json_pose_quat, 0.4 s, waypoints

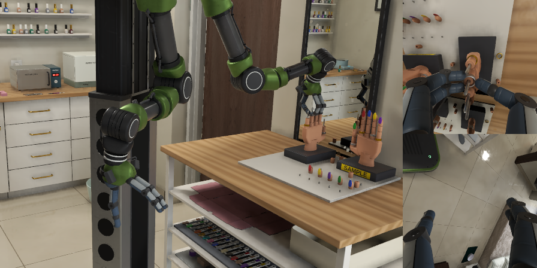R 142 -371 103, 50 0 -87, 87 0 50, 126, tips 0 -75 146, 12 74 147, -12 74 147. L 396 614 190, 13 -9 -99, -79 60 -15, 15, tips 0 17 129, 12 -15 131, -12 -15 131. Base. Camera 708 -1375 637, -36 89 -27, 92 38 4
{"right": {"position": [0.142, -0.371, 0.103], "rotation": [0.184, 0.683, 0.683, 0.183], "gripper": 0.126, "thumb": [0.000, -0.075, 0.146], "index": [0.012, 0.074, 0.147], "middle": [-0.012, 0.074, 0.147]}, "left": {"position": [0.396, 0.614, 0.190], "rotation": [0.037, -0.443, 0.893, -0.068], "gripper": 0.015, "thumb": [0.000, 0.017, 0.129], "index": [0.012, -0.015, 0.131], "middle": [-0.012, -0.015, 0.131]}, "base": [0.000, 0.000, 0.000]}

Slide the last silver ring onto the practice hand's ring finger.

{"right": {"position": [0.142, -0.371, 0.102]}, "left": {"position": [0.396, 0.614, 0.167], "rotation": [0.013, -0.442, 0.897, -0.015], "gripper": 0.013, "thumb": [0.000, 0.016, 0.129], "index": [0.012, -0.014, 0.130]}}
